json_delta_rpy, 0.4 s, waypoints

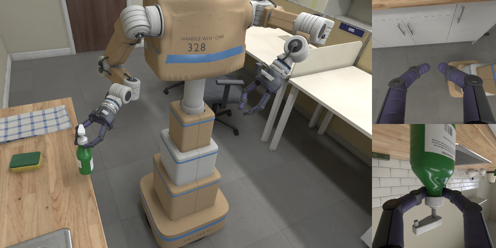R 254 -548 160, 61 -73 -31, 76 65 0, 17, tips 0 -17 145, 0 17 146. L 423 -47 294, -2 -60 -80, -100 4 0, 13, tips 0 15 146, 0 -15 147. Camera 960 -550 776, -69 37 -62, 43 90 7

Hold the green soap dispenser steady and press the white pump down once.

{"right": {"position": {"x": -75.4, "y": -60.4, "z": -6.5}, "rotation": {"roll": -0.1, "pitch": 0.4, "yaw": -12.1}, "grip": 0.02, "thumb": {"thumb_x": 0.0, "thumb_y": 20.5, "thumb_z": -10.5}, "index": {"index_x": 0.0, "index_y": -31.6, "index_z": -16.9}}, "left": {"position": {"x": 0.0, "y": -0.1, "z": 0.0}, "index": {"index_x": 0.0, "index_y": -0.6, "index_z": 0.1}}}
